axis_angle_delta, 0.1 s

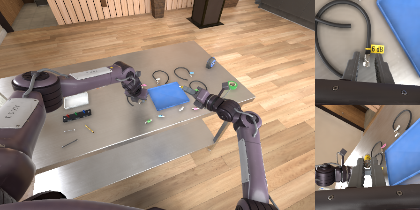R 652 7 174, 57 80 -18, 38 -45 -81, 11. L 670 248 23, 37 -1 -93, -4 -100 0, 26. Camera 133 19 660, 63 15 -77, 23 -97 0

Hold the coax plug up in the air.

right position: 0.0 0.0 0.0; rotation: 0.81 -0.58 0.06 0.1; gripper: 0.0
left position: 0.3 0.0 -0.6; rotation: -0.02 -0.97 0.24 0.3
